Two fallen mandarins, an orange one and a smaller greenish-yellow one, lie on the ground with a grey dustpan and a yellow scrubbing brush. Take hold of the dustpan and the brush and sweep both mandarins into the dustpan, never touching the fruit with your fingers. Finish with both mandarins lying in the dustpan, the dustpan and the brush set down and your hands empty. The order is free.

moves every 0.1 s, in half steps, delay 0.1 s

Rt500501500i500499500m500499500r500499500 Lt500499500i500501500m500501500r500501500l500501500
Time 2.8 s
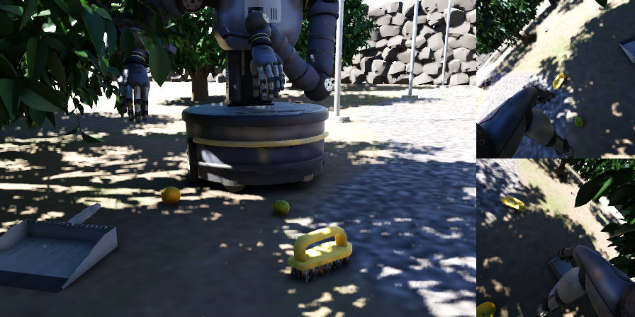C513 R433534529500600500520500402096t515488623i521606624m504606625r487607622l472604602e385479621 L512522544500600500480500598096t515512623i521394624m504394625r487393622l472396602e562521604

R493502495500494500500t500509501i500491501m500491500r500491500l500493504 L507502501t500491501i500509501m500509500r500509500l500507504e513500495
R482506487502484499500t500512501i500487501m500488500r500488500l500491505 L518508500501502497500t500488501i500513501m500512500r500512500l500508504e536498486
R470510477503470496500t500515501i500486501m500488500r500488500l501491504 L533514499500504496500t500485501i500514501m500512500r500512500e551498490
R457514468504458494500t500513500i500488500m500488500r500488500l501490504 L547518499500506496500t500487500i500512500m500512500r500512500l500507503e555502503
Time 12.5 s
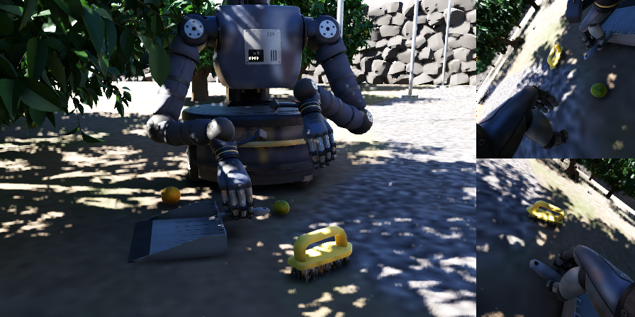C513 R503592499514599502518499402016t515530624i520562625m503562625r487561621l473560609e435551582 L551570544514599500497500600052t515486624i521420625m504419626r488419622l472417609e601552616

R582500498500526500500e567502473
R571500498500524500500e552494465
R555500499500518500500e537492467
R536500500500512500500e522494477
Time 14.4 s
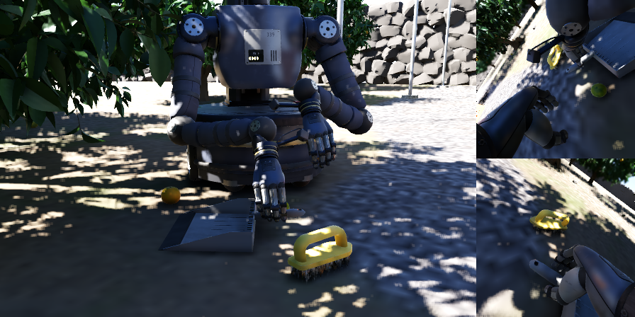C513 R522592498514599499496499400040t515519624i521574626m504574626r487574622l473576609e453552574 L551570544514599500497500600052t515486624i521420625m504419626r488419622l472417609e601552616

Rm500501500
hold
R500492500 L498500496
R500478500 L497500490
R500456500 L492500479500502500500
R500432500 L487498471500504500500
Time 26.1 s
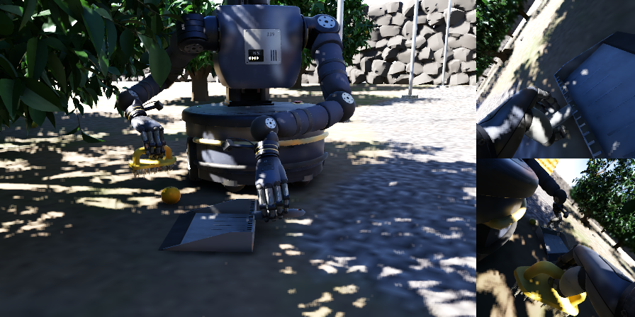C513 R433571574517597481563474427000t515538623i522551624m504551623r488549621l473561609e422513673 L514593499514599499507500600035t515478624i521428625m504428625r488427622l472425609e574535573

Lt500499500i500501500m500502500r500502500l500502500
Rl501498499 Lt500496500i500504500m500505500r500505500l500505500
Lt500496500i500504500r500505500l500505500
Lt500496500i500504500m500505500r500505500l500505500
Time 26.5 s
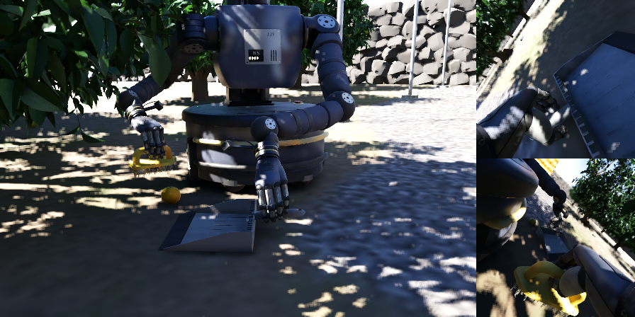C513 R433571574517597481563474427000t515538623i522551624m504551623r488549621l473561609e422513673 L514593499514599499507500600033t515477624i521429625m504430625r488429622l472427609e574535573

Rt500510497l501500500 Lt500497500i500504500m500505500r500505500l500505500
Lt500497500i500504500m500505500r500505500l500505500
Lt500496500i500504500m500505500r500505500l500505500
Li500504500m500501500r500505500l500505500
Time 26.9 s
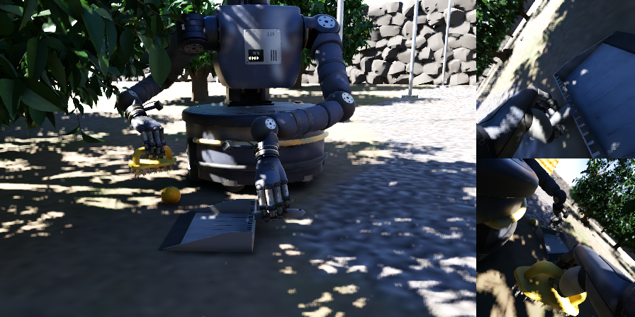C513 R433571574517597481563474427000t515538623i522551624m504551623r488549621l473561609e422513673 L514593499514599499507500600023t515473624i521434625m504436625r488436622l472434609e574535573

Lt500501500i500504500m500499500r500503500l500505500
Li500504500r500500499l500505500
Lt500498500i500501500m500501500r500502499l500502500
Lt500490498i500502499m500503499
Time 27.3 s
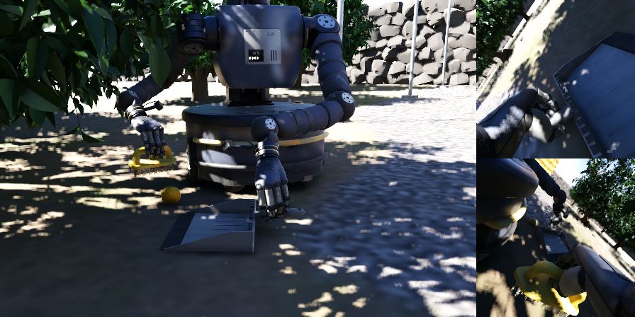C513 R433571574517597481563474427000t515538623i522551624m504551623r488549621l473561609e422513673 L514593499514599499507500600021t515474625i521438625m504436626r488439622l472440609e574535573

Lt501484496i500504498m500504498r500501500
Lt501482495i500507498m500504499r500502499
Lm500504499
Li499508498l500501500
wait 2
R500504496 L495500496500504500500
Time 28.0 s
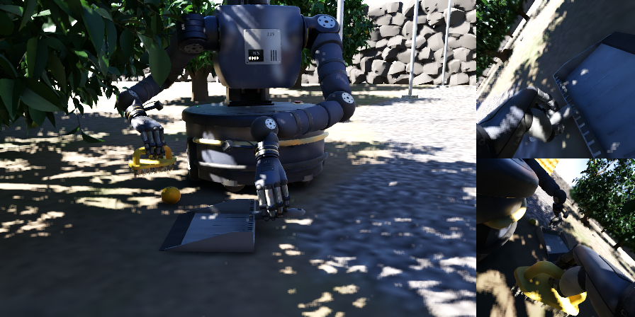C513 R433571574517597481563474427000t515538623i522551624m504551623r488549621l473561609e422513673 L514593499514599499507500600017t515471624i521438625m504438625r487438621l472441609e574535573

R499510494500502500500t502509497e513522495 L490500489500512500500e499484485
R499520494e528536493 L479500481500520500500e500472473
R502528495e523534493 L475500477500526500500e495466469
R503536496e512524492 L472500476500530500500e492466471
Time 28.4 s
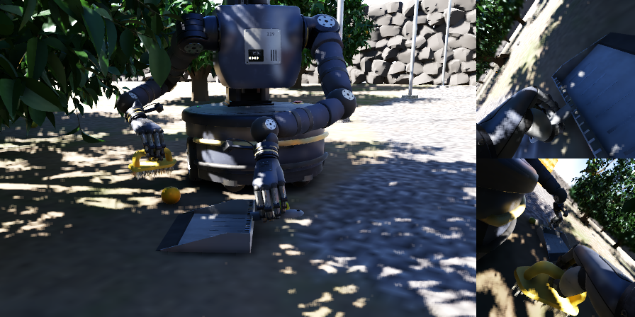C513 R433573572517597480563474426000t515538623i522551624m504551623r488549621l473561609e425517672 L512593497514599498515500599017t515471624i520438625m504438625r487439621l473441609e573532570

R503536496e505516493 L472498476500530500500e488472477
R503538496e494508492 L473500478501530502500e486480485
R503538496e494506492 L477500481500532500500e487484488
R504536498e500510491 L479500486500532500500t499485496i500510497
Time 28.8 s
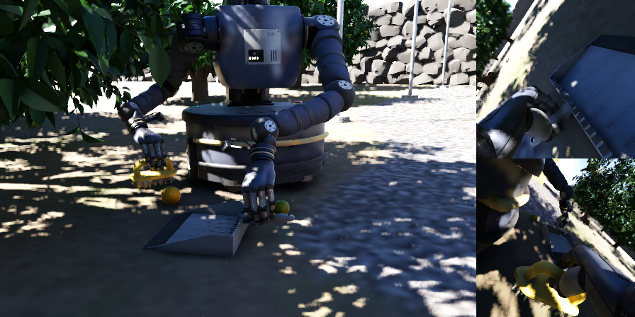C513 R433581572517597481563474426000t516538623i522551624m504551623r488549621l473561609e426521670 L506593492513599495536500593017t517470624i520437626m504439625r487440621l473441609e571526565

R504532498e505514493 L481500489498532501500
R501524497e504512494 L487500491498530501500t497486496
R501516497 L489500497500530500500
R500508500 L490500498501532502500
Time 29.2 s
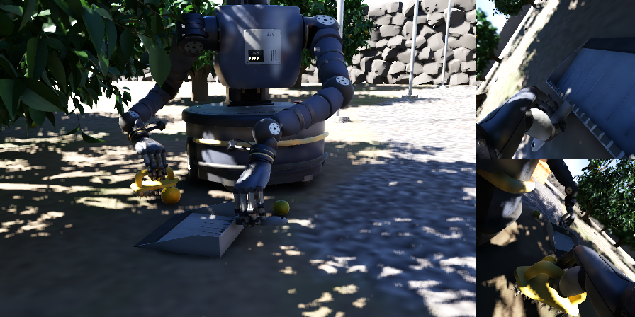C513 R434588571517597481563474426000t516538623i522551624m504551623r488549621l473561609e426524668 L502593489512599491557500582017t519470624i520437626m504440625r487441621l473441609e569523563

L490500498501532502500t494486495
L493500499502532499500
L491500500502532499500
L491500500500532500500t492487496m500501500
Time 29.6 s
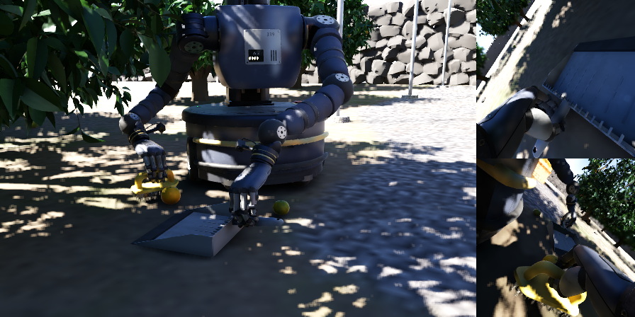C513 R434589571517597481563474426000t516538623i522551624m504551623r488549621l473561609e426524668 L500593488509599490573500568017t520469624i520435626m504440625r487441621l473441609e569521562

L493500499498534501500
L495500498500534500500t490487496i501512496
L493500499500532500500
L494500501500526500500
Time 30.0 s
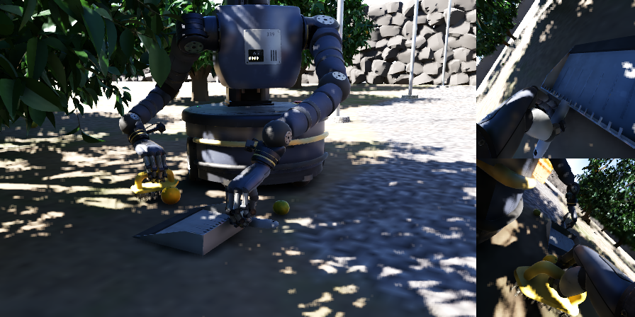C513 R434589571517597481563474426000t516538623i522551624m504551623r488549621l473561609e426524668 L499593488507599488587500550017t520469624i519434626m504440625r487441621l473441609e566520561

L496500502500518500500
L498500501500510500500
hold
Li501514496
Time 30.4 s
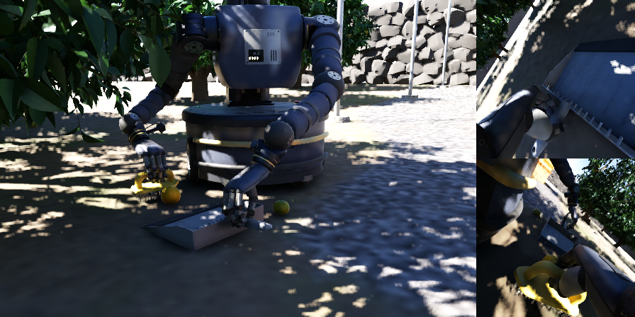C513 R434589571517597481563474426000t516538623i522551624m504551623r488549621l473561609e426524668 L497593488505599487592501538018t517469624i520434626m504439625r487441621l473441609e562520561

hold
hold
hold
hold
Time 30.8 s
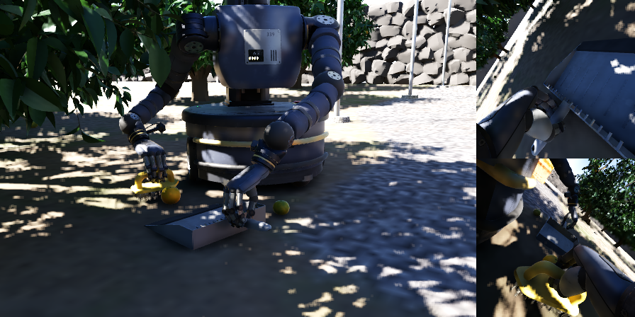C513 R434589571517597481563474426000t516538623i522551624m504551623r488549621l473561609e426524668 L497593488505599487593501538018t517469624i521434626m504439625r487441621l473441609e562520561

hold
L503500501
hold
hold
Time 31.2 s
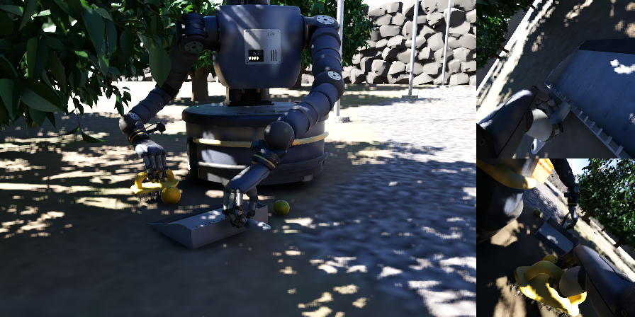C513 R434589571517597481563474426000t516538623i522551624m504551623r488549621l473561609e426524668 L497593488505599487593501538018t516469624i521435626m504439625r487441621l473441609e562520561

L500500500
R504496495
R512494485
R524494472
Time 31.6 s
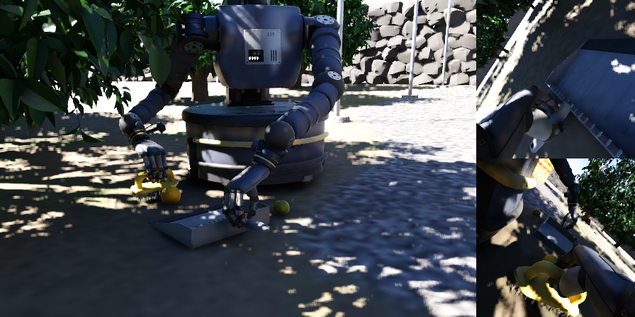C513 R434589571517597481563474426000t516538623i522551624m504551623r488549621l473561609e426524668 L498593488505599487593501538018t515470624i521435626m504439625r487441621l473441609e562520561

R533494463
R536496457
R538496451i498491496l499501500
R540496450t501508498
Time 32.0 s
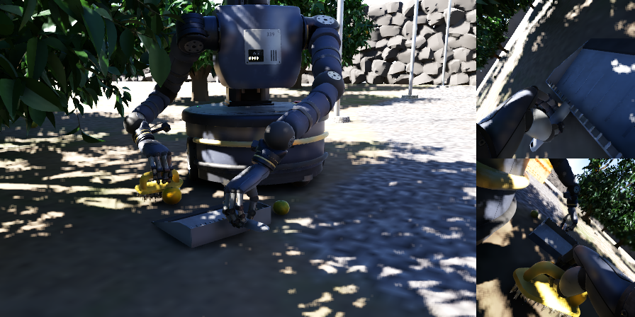C513 R440588563517597481563474426000t516539623i521550624m504551623r488549621l473561609e425528664 L498593488505599487593501538018t515470624i521435626m504439625r487441621l473441609e562520561

R540496450
R540498450
R540498450t501509497
R540496450e517540458
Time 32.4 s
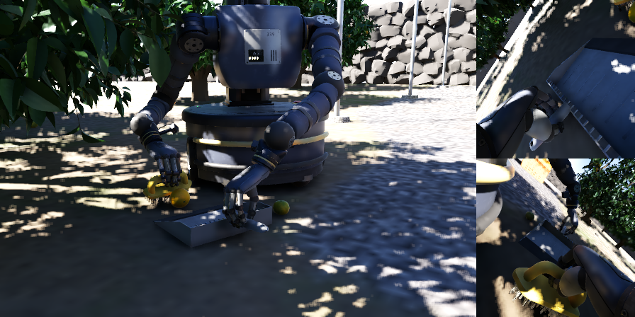C513 R449588553517597481563474426000t515538623i520550624m504551623r488549621l472562609e424535655 L498593488505599487593501538018t514470624i521435626m504438626r487441621l473441609e562520561

R540496450
R540496450
R541496452e496524453
R541498452e491520451 Lt497487496i500513496m501504498
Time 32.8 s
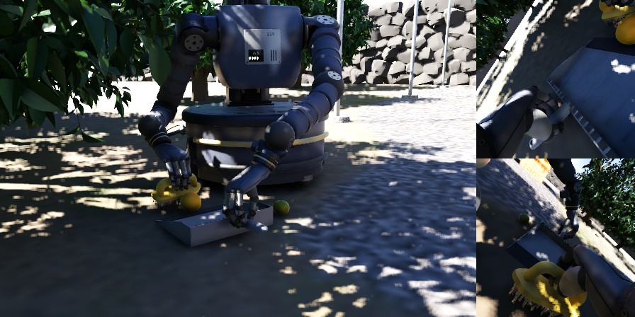C513 R457587542517597481563474426000t514539623i520550624m504551623r488549621l472562609e427544645 L498593488505599487593501538018t514470624i521436626m504438626r487441621l473441609e562520561

R540498450e496520448
R540496450t502508498e492518446
R538496451r500499500e497518445
R534496456e500516451
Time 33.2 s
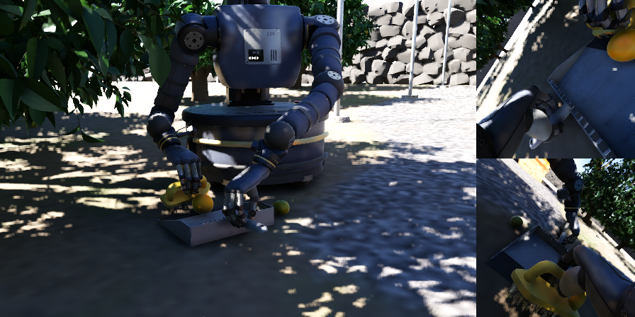C513 R466587531517597481563474427000t514540623i520550624m504551623r488549621l472562609e425548634 L498593488505599487593501538018t514470624i522436626m505439625r487441621l473441609e562520562

R528496463i500492497m500499500e494508458 Lt499487496i499512496m500503499
R519498477r500499499e487502471
Re492500488
hold
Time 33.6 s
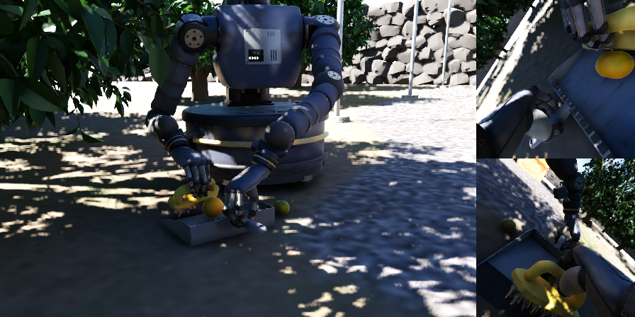C513 R472587523517597481563474427000t515540623i520550624m504550623r488548621l472562609e424550624 L498593488505599487593501538018t514470624i521437626m505439625r487441621l473441609e562520562

Rt501509497i500491497
hold
R498492501
R496484505497498499500m500499500 Lt500486496
